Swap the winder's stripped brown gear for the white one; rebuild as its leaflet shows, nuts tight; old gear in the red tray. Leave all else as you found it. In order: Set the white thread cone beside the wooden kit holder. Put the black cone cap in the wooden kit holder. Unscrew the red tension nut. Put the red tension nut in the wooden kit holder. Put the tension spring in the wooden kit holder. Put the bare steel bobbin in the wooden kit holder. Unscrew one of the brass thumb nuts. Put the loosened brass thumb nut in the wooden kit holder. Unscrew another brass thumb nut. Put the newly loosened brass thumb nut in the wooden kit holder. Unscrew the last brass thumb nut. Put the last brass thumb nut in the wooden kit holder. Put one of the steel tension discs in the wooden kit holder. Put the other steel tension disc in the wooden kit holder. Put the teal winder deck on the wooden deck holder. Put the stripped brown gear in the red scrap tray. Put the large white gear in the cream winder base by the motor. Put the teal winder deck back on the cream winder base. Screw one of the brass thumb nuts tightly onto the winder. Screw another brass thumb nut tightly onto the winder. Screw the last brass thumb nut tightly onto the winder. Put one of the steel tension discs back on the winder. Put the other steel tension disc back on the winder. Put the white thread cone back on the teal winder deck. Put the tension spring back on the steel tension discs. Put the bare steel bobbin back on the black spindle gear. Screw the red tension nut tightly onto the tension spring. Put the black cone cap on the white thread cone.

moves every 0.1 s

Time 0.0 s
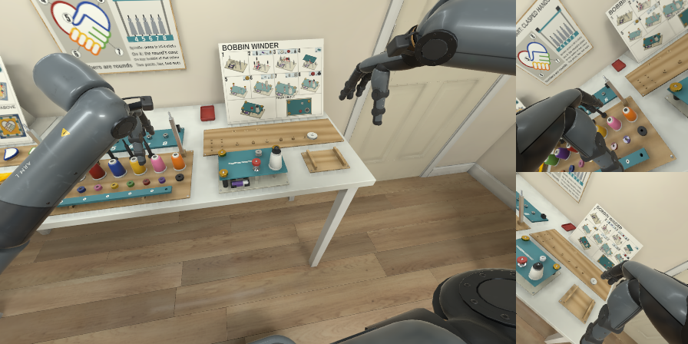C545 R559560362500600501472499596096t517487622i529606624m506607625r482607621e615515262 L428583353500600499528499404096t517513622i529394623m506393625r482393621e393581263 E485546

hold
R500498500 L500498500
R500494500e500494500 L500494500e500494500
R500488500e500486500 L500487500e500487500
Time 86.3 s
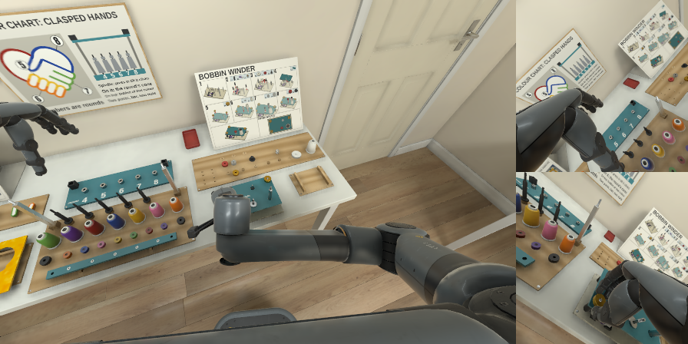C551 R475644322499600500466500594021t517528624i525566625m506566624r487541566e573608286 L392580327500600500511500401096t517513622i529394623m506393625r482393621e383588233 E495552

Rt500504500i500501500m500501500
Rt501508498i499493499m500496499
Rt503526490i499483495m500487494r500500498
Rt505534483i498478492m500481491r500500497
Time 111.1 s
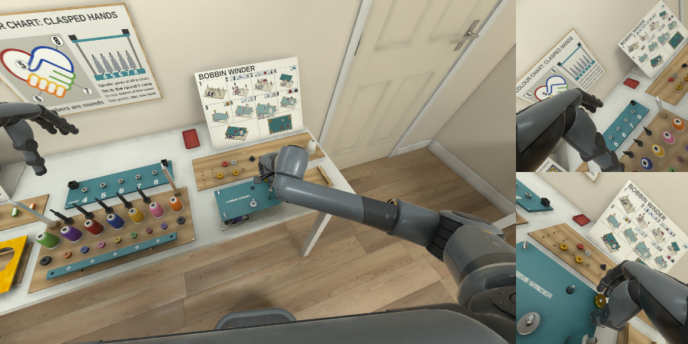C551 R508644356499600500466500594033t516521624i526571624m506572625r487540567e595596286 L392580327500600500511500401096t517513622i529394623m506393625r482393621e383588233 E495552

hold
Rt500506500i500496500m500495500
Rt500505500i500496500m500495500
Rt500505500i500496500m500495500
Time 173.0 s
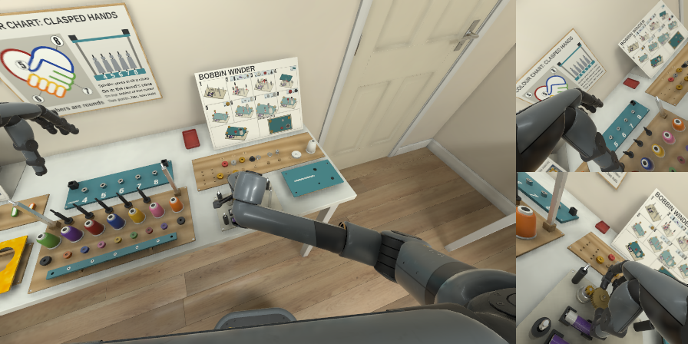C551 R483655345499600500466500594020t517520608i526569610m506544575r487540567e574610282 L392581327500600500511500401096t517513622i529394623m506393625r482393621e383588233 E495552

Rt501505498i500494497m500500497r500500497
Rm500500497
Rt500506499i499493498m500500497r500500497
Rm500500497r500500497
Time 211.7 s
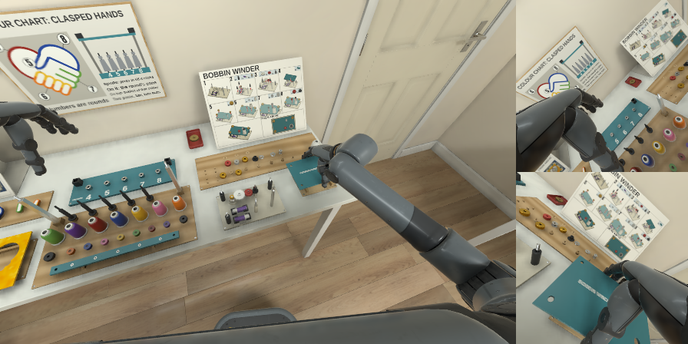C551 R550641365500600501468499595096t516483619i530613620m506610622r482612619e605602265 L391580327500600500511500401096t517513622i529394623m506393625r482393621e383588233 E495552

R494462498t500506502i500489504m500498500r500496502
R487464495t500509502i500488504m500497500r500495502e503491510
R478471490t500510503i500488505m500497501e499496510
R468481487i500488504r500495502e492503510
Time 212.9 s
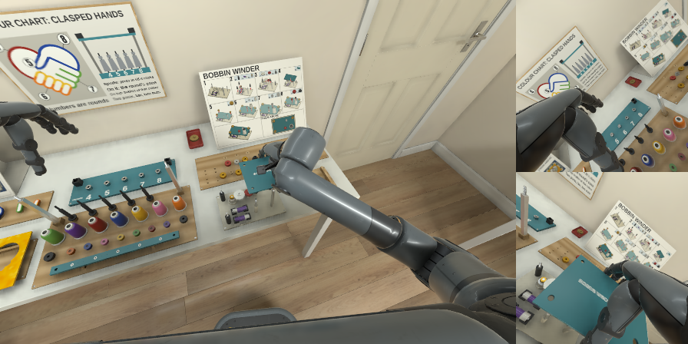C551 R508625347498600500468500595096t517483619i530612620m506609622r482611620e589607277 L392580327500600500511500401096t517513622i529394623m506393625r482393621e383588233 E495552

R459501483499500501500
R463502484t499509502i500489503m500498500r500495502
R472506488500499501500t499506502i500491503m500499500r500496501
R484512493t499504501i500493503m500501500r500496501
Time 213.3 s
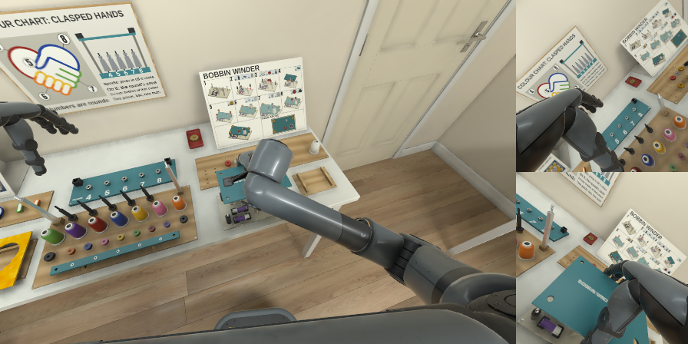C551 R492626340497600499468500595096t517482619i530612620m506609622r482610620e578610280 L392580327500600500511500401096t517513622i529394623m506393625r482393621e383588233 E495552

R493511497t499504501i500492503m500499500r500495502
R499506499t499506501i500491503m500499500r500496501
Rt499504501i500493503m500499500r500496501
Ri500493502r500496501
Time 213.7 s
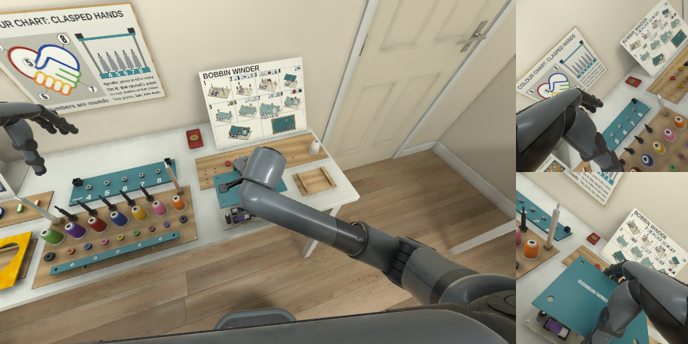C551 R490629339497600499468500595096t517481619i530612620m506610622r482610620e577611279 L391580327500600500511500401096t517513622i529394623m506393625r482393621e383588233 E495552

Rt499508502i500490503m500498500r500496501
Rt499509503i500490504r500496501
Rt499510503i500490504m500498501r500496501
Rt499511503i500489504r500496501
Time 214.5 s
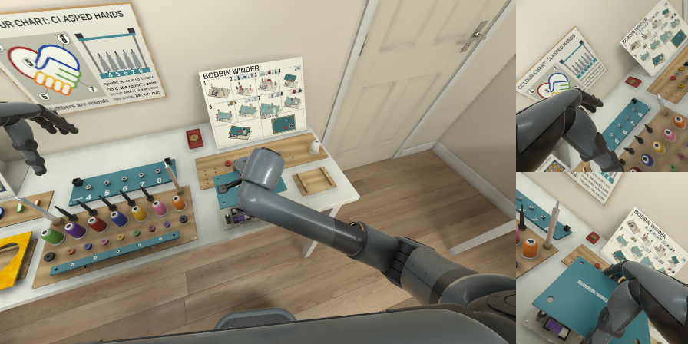C551 R490631339498600499468500595096t517482619i530612620m506610623r482611619e577611279 L391580327500600500511500401096t517513622i529394623m506393625r482393621e383588233 E495552

R500510501t499503501i501493503r500496501
R500510500i500492503r500496501
R500511500i501493502r500496501e503500498
R500509500t500503501i501494502m500501500r499498501e503499499
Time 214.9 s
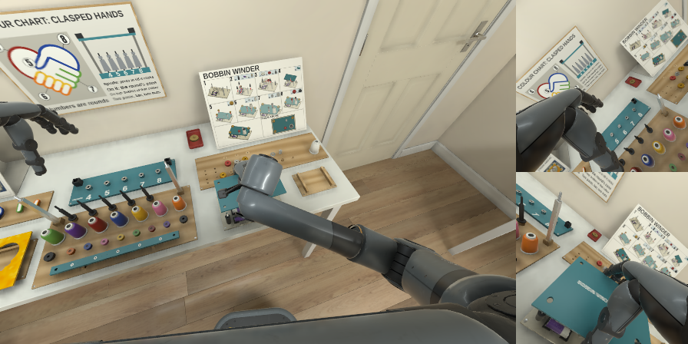C551 R490636340499600500468500595096t517481619i530612621m506610623r482610619e577611278 L391580327500600500511500401096t517513622i529394623m506393625r482393621e383588233 E495552

Ri501495502r499498501
R500500499t500505502i501493503m500499500r499497501
Rt500506502i501492503m500499500r499496501
Ri501492503r499496501
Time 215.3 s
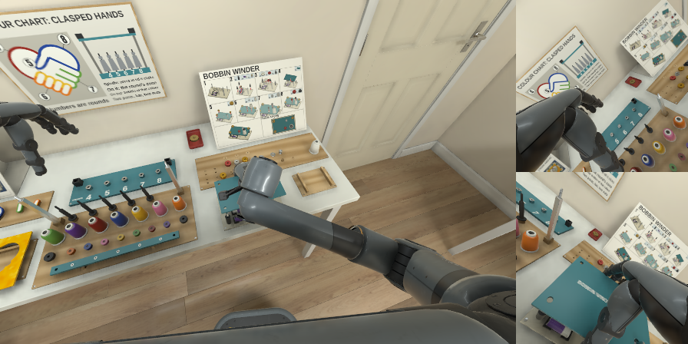C551 R490637340499600500468500595096t517481619i530612621m506610623r482610619e578611278 L392580327500600500511500401096t517513622i529394623m506393625r482393621e383588233 E495552

Rt500505501i501494502r499498501
Ri501494502r499498501
R500503500t499504501i501494502r499497501
R500509500t499507502i501491503m500499500r499495501
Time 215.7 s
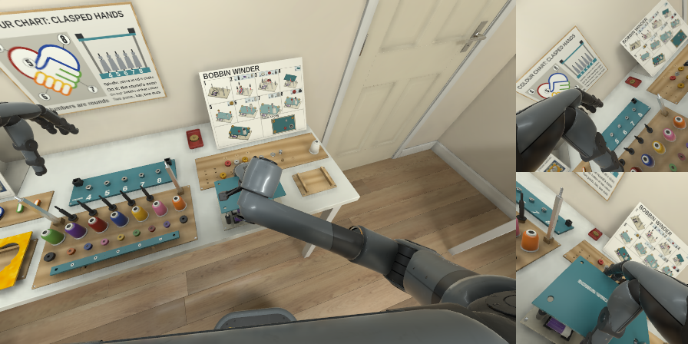C551 R490638340499600500468500595096t517481619i530612620m506610622r482610619e578612278 L391580327500600500511500401096t517513622i529394623m506393625r482393621e383588233 E495552

R500513500t499510503i500489504m500497500r499495502
R500512500t499511503i501489504r499496501
R500510500i501489504r499496501
R500510500i501489504m500497501r499495502
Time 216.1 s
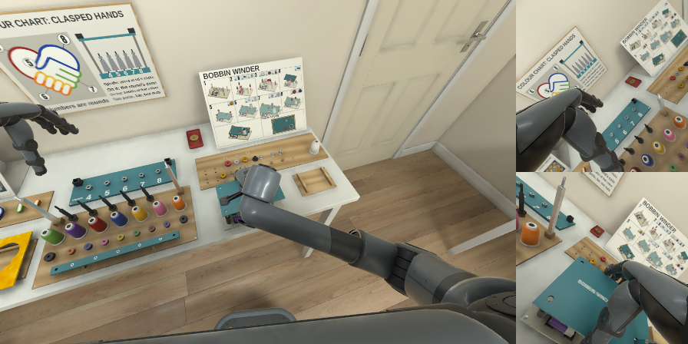C551 R490643340499600500468500595096t517483619i530612620m506610622r482611619e578612276 L391580327500600500511500401096t517513622i529394623m506393625r482393621e383588233 E495552

R500509500i501488504r499495502
R500509500t499509502i501489504r499495502
R500510500t499508502i501490504r499494502
R500513500i501490504r499494502
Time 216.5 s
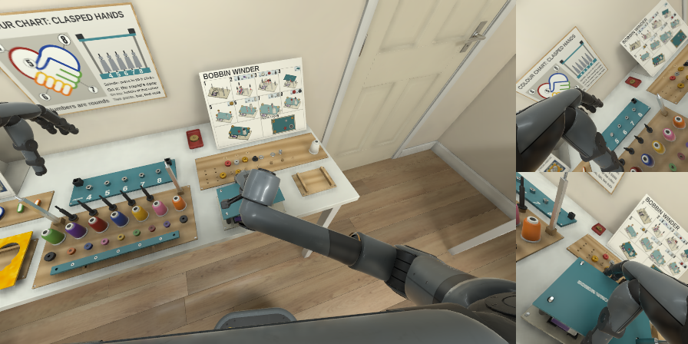C551 R490647340499600499468500595096t517483619i530613620m506610622r482611619e578613276 L391580327500600500511500401096t517513622i529394623m506393625r482393621e383588233 E495552

R500511501t499507502i501490504r499494502
R500509500t499505501i501491503m500498500r499494502
R500506500t499504501i501492503r499496501
R500503500t499504501i501493503m500499500r499496501
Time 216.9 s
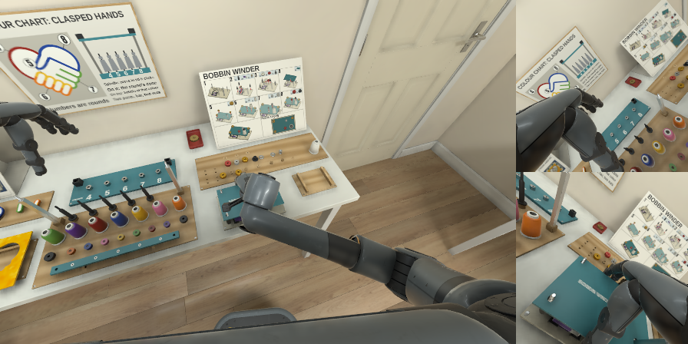C551 R490650340498600500468500595096t517482619i530613620m506610622r482611619e578613274 L391580327500600500511500401096t517513622i529394623m506393625r482393621e383588233 E495552

Rt499505501i501492503r499495501
Rt499506502i501490504m500498501r499496501
Ri501491504r499496501
R501502499t500507502i501491503r499497501
Rt500506502i501492503m500499500r499497501
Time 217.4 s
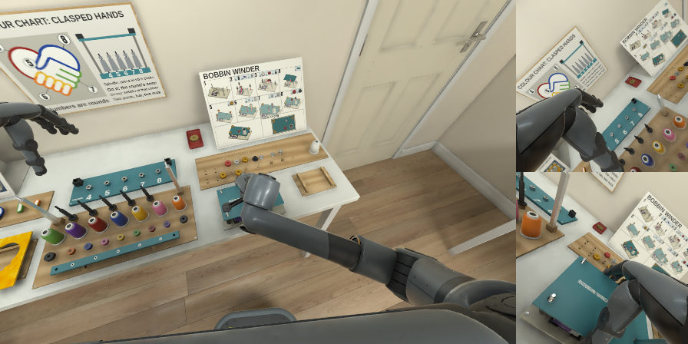C551 R490650340498600500468499595096t517482619i530613620m506610623r482610619e578614274 L391580327500600500511500401096t517513622i529394623m506393625r482393621e383588233 E495552

Rt500504501i501493502r499498501
Rt500502500i501494502m500499500r499497501
Ri501494502r499496501
Rt500505501i501492503m500498500r499495501
Rt499510504i501490504m500497501r499496501
Rt499511504i501490504r499497501
Ri501490504r499497501
Ri501491503m500498500r499497501
Rt500507502i501493502m500498500r499498501
Rt500502500i500498501m500499500r500499500
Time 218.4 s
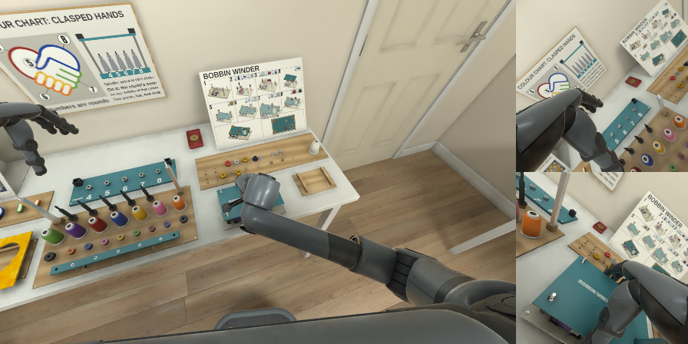C551 R490650340499600500468500595096t517482619i530612620m506609623r482611619e578614274 L391580327500600500511500401096t517513622i529394623m506393625r482393621e383588233 E495552

Rt500499499i500501500m500501500r500500499
Rt500498499i500501500r500501499
Rt500497499i500501499m500502499r500502499
R500501500t500497499i500501499m500503498r500503499
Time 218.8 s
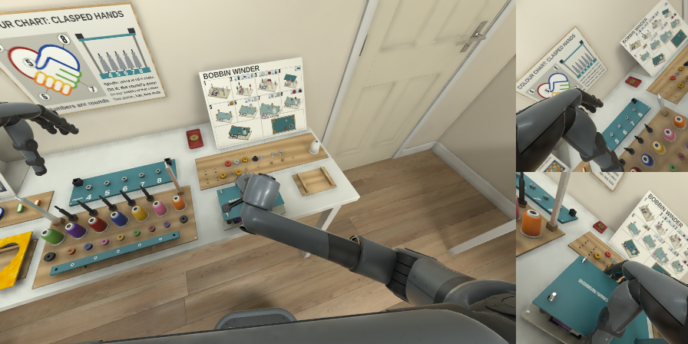C551 R490651340499600500468500595096t517479618i530615619m506611622r481613618e578614274 L392580327500600500511500401096t517513622i529394623m506393625r482393621e383588233 E495552

Rt500493497i501505495m500508495r499507496
Rt500490494i501510491m500512492r499509493
Rt500494497i501508494r499508494
Rt500496497i500504497
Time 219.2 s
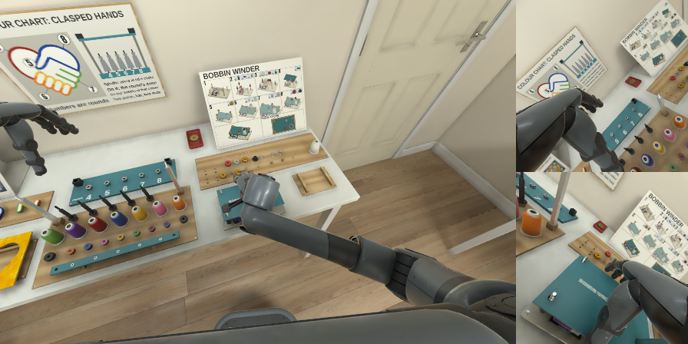C551 R490651340499600500468500595096t517470613i531624612m506623614r480622611e578614274 L391580327500600500511500401096t517513622i529394623m506393625r482393621e383588233 E495552

R500497500t500499499i500500501
R500489500i500499501r500501499
R500480500
R500475500e501496509
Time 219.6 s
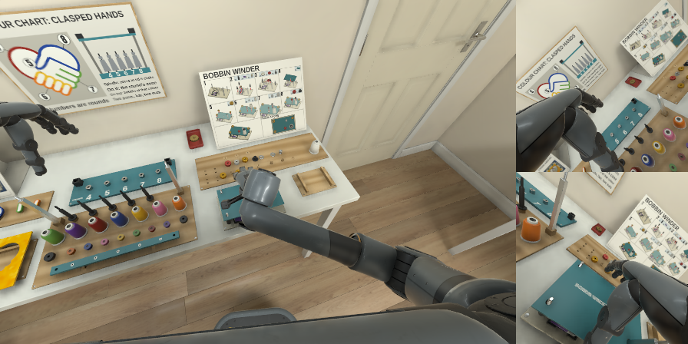C551 R490645340499600500468500595096t516469613i531623613m506624614r480623610e578613275 L391580327500600500511500401096t517513622i529394623m506393625r482393621e383588233 E495552

R500473500
R500474500
R500479500
R500488500
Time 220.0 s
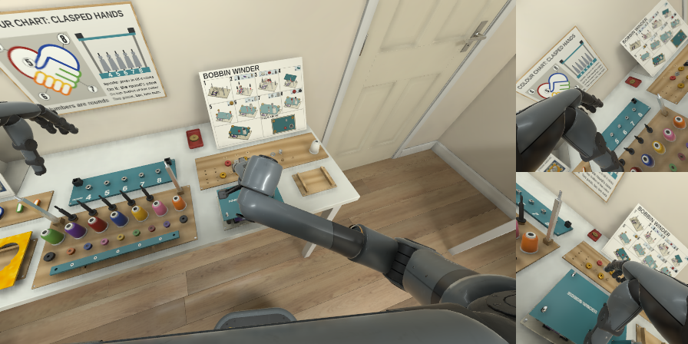C551 R490635340499600500468500595096t516469613i531623613m506624614r480623610e578611278 L391580327500600500511500401096t517513622i529394623m506393625r482393621e383588233 E495552

R500496500
hold
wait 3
Rt500501500i500499501
Rt500504503i499495504m500497502r501490504
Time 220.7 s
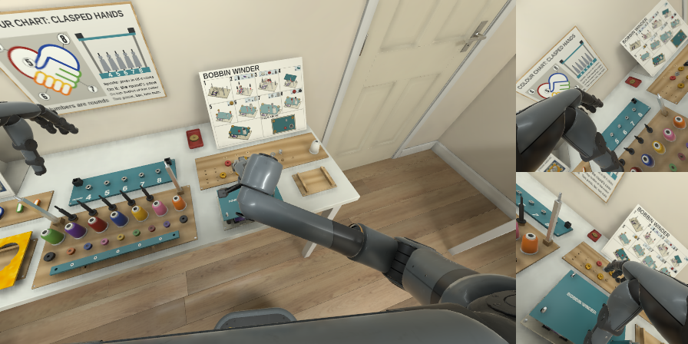C551 R490634340499600500468500595096t516470613i531623613m506624614r480623610e578611279 L391580327500600500511500401096t517513622i529394623m506393625r482393621e383588233 E495552

Rt500511506i499489508m500492506r504453504
Rt500515508i498484510m500487509r506424479
Rt500513507i499488507m500487509r505434455
Rm500491505r502466458
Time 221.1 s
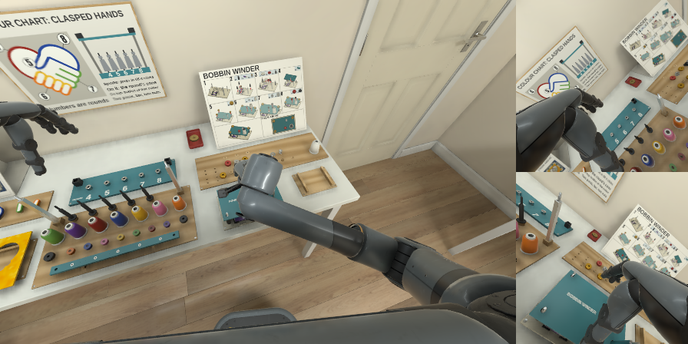C551 R490634340499600500468500595096t517486621i529608623m506610624r487543582e578611279 L391580327500600500511500401096t517513622i529394623m506393625r482393621e383588233 E495552

hold
Rr500499493
Rr500500495
Rt500507502i500498501m500498500
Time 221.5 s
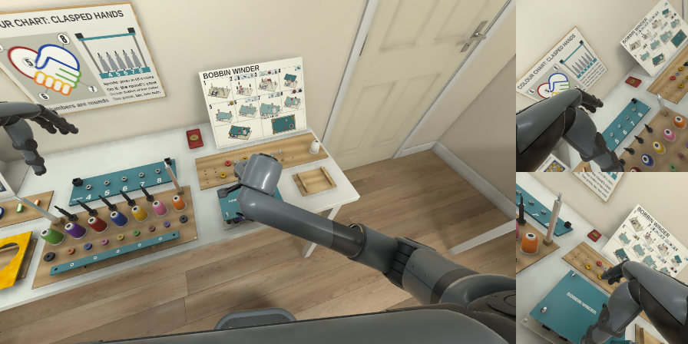C551 R490634340499600500468500595096t517487622i529605624m506607624r487541568e578611279 L391580327500600500511500401096t517513622i529394623m506393625r482393621e383588233 E495552

R494501507t500514502i499493501m500492500
R486503517t500518502i499488501m500488500
R479505527t500514500i499488500m500488500
R473507534t500511500i499490500m500488500
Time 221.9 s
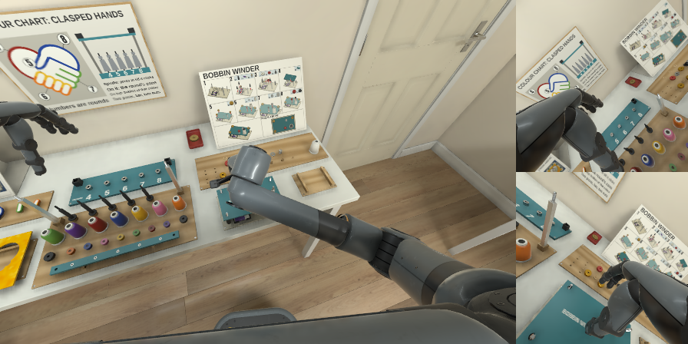C551 R483636348499600499468500595070t517506624i528592625m506594624r487541567e571610283 L391580327500600500511500401096t517513622i529394623m506393625r482393621e383588233 E495552

R470508537501500500500t500512500i499489500m500488500
R470508538t500510500i499489500m500488500
R472511536t500507500i499489500m500488500e470484521
R474516532i499489500m500488500e476479524
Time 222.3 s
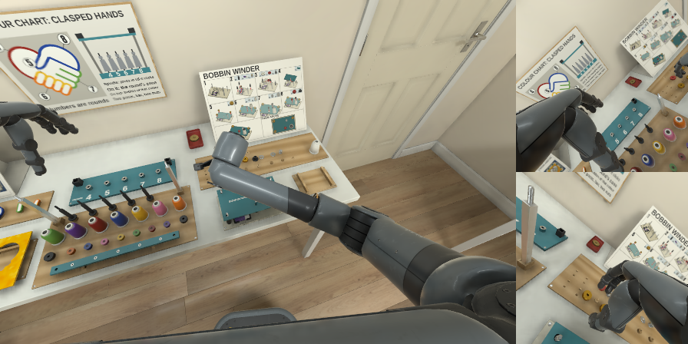C551 R470641364500600499468501595045t517517624i526578625m506579625r487541567e557605293 L392580327500600500511500401096t517513622i529394623m506393625r482393621e383588233 E495552

R483520522501500500500t500502500i500495500m500495500e484484517
R492522512t500502500i500496500m500495500
R498516504t500503500
R500506501t499500500m500499500
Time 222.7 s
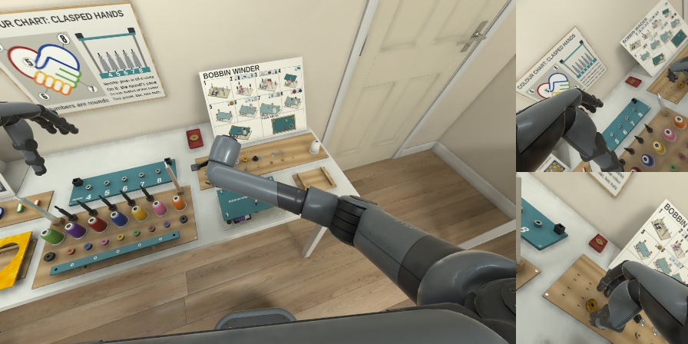C551 R467648369500600500468500595038t517519624i526573625m506573625r487541567e552601297 L392580327500600500511500401096t517513622i529394623m506393625r482393621e383588233 E495552

Rt500506499i500496499m500497499r500500499
Rt500501500i500499500m500499500r500499500
Rt501504500i500498500m500498500
Rt500500501i500501500m500501500r500500501
Ri500501500m500501500
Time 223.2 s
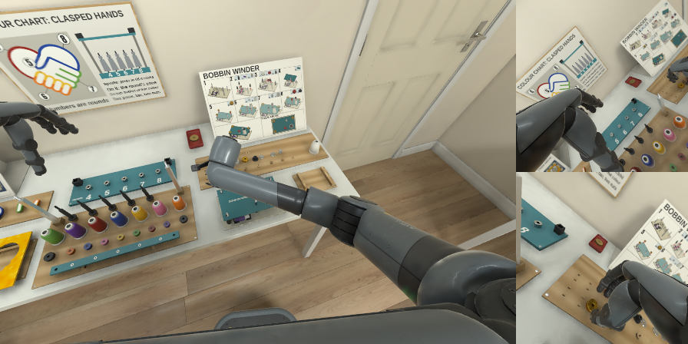C551 R466649369500600500468500595032t517522624i526571625m506571624r487540567e551601297 L392580327500600500511500401096t517513622i529394623m506393625r482393621e383588233 E495552

Rt500499500
R500501499
R500508500
R499517501
R499519501
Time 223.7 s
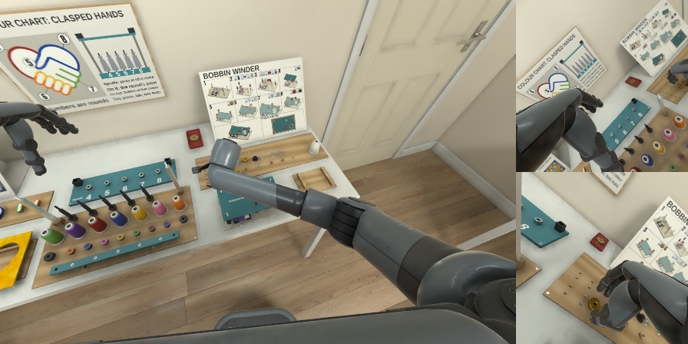C551 R466652369500600500468500595034t517522624i526572625m506572624r487540567e550601296 L391580327500600500511500401096t517513622i529394623m506393625r482393621e383588233 E495552

R500515500
R501508500
R501503500
hold
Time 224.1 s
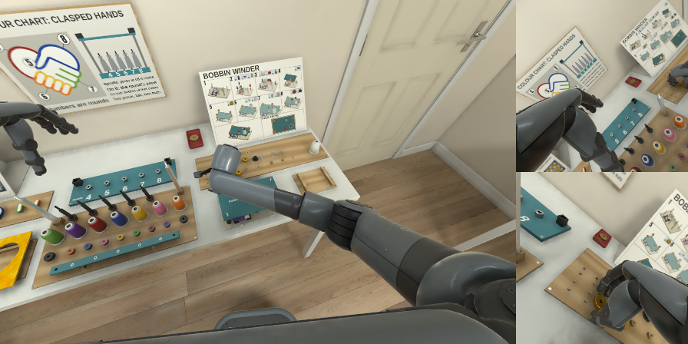C551 R466657369500600500468500595034t517521624i526572625m506572624r487540567e550602295 L392580327500600500511500401096t517513622i529394623m506393625r482393621e383588233 E495552

hold
Rt500502500i500498500m500499500
Rt500506500i500495500m500493500
Ri500495500m500490500
Rt500505500i499495500m500496500
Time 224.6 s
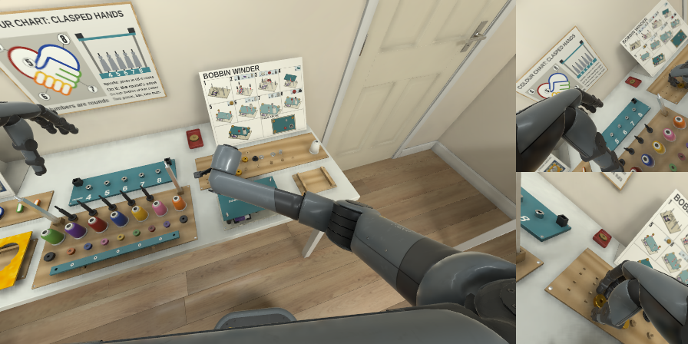C551 R466657369500600500468500595024t517526624i525568625m506566624r487540567e550602295 L391580327500600500511500401096t517513622i529394623m506393625r482393621e383588233 E495552

Rt500504500i499495500m500496500
Rt500504500
Rt501512497i500494498m500494498r500500499
Rt503527489i499487495m500487494r500500497
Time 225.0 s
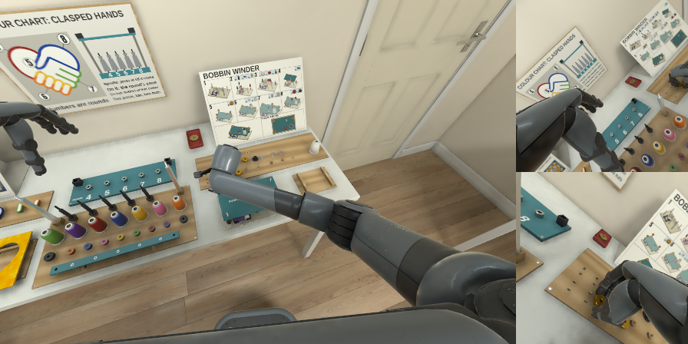C551 R466657369500600500468500595017t517530624i525564625m506563624r487540567e550602295 L392580327500600500511500401096t517513622i529394623m506393625r482393621e383588233 E495552

Rt504532486i499484494m500485493
Rt503525490i499487496m500488495r500500497
Rt502522492r500500497
Rt502519493i499488496m500489495r500500497
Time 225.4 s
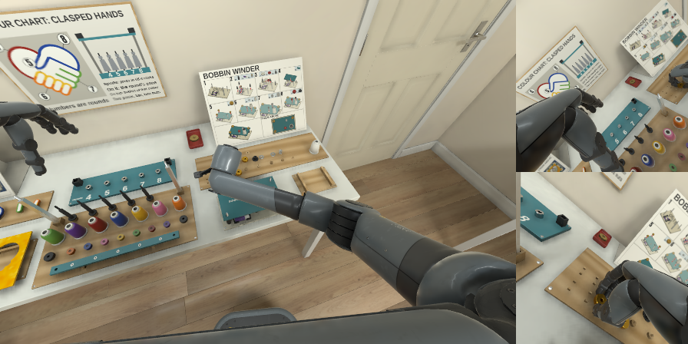C551 R466657369500600500468500595015t517532623i525564625m506563624r487540563e550602295 L391580327500600500511500401096t517513622i529394623m506393625r482393621e383588233 E495552

Rt502517494i499490497m500491496r500500497
R500499499t502513496i499492497m500493497r500500497
R500492499t501513496
R500483500t501513496i499493498r500501497
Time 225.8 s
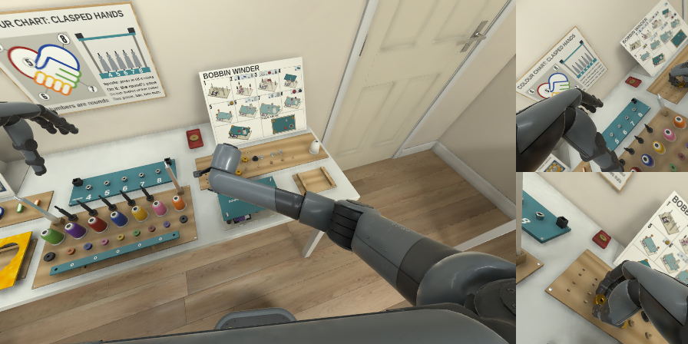C551 R466654369500600500468500595016t517530623i525563624m506563624r487540559e550602295 L392580327500600500511500401096t517513622i529394623m506393625r482393621e383588233 E495552

R501472498t502515495i499492498m500492497
R502464493t502518494i499491497m500491496e511495506
R505467479t502519494i499490497m500490496r500501499
R509475464t502521493i499488497m500489496
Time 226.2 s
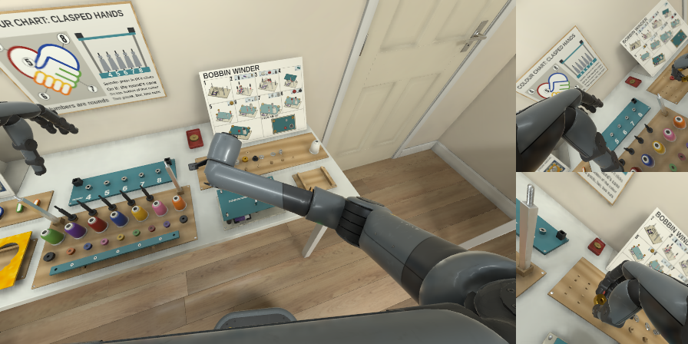C551 R468641362499600500468499595016t517531623i525563624m506563624r487542557e555601296 L392580327500600499511499401096t517513622i529394623m506393625r482393621e383588233 E495552

R512482455m500488496r500501499
R512485451
R512488450t503519494i499489497m500490496e520511483
R512489450t502516495i499491497m500491496e519509483
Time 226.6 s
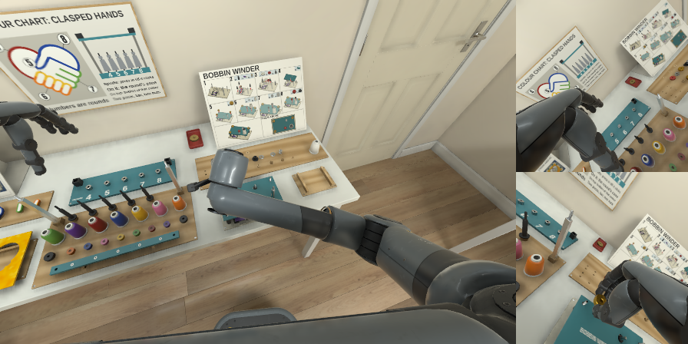C551 R473634342499600501468499595016t517531623i525563625m506562625r486543556e564607289 L391580327500600500511500401096t517513622i529394623m506393625r482393621e383588233 E495552

R512492450t502514496i499493497m500493496e517510482
R512496452t502512497i500494498m500494497
R509507465t502511497
R504518481t502514496i499493498m500493498
